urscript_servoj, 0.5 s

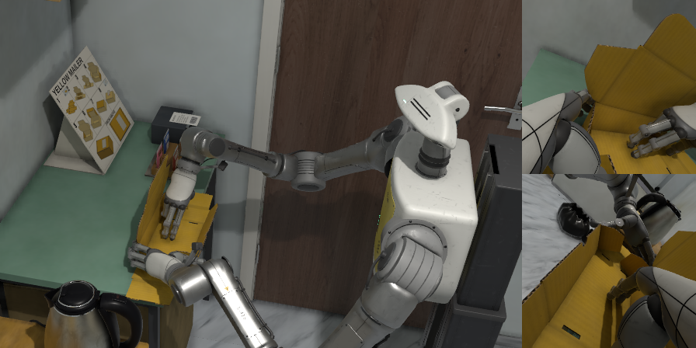R joints 35 30 -17 97 68 -86 -49, 659 -184 16, 15 2 -99, 10 99 3, 104, tips 9 -10 132, 26 109 136, 7 113 135, -11 43 71. L joints 23 15 -28 106 41 -49 61, 637 -36 43, -6 -89 -45, -100 5 3, 104, tips 6 39 115, 24 -142 112, 7 -143 112, -11 -143 109. Torso joints 617. Base. Camera 273 1370 1347, 9 -81 -58, -98 -16 8
servoj([0.6124, 0.5308, -0.2994, 1.6989, 1.1934, -1.5070, -0.8466]) # right
rq_move(0) # right
set_thumb([0.009, -0.010, 0.132]) # right
set_index([0.026, 0.109, 0.136]) # right
set_middle([0.007, 0.113, 0.135]) # right
set_ring([-0.011, 0.043, 0.071]) # right
servoj([0.3970, 0.2618, -0.4931, 1.8440, 0.7111, -0.8602, 1.0608]) # left
rq_move(0) # left
set_thumb([0.006, 0.039, 0.115]) # left
set_index([0.024, -0.142, 0.112]) # left
set_middle([0.007, -0.143, 0.112]) # left
set_ring([-0.011, -0.143, 0.109]) # left
set_torso([0.617])
set_base([0.000, 0.000, 0.0000])

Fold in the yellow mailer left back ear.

servoj([0.6089, 0.5275, -0.3144, 1.6844, 1.1836, -1.5050, -0.8613]) # right
rq_move(34) # right
set_thumb([0.010, -0.005, 0.133]) # right
set_index([0.028, 0.098, 0.138]) # right
servoj([0.4025, 0.2621, -0.4935, 1.8365, 0.7149, -0.8576, 1.0566]) # left
set_thumb([0.007, 0.031, 0.123]) # left
set_index([0.025, -0.134, 0.120]) # left
set_middle([0.007, -0.131, 0.123]) # left
set_ring([-0.011, -0.131, 0.119]) # left
set_torso([0.616])
set_base([0.000, 0.000, 0.0004])
